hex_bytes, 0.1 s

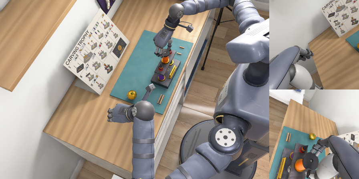R 13 1085 768, 1 100 -1, -74 0 -68, 40, tips 15 18 124, 24 73 125, 6 73 125, -10 43 56, -22 42 51. L -161 952 362, 0 100 0, 91 0 -41, 96, tips 15 12 123, 21 -106 124, 4 -106 125, -13 -107 122, -28 -104 102. Base. Camera 2114, -12 88 45, 99 13 0

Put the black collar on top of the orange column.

800802831800800800BCF80580C7FA800800800800800800800800800800800800800800800800800800000800800800800800800800800800800800800800800800800800800
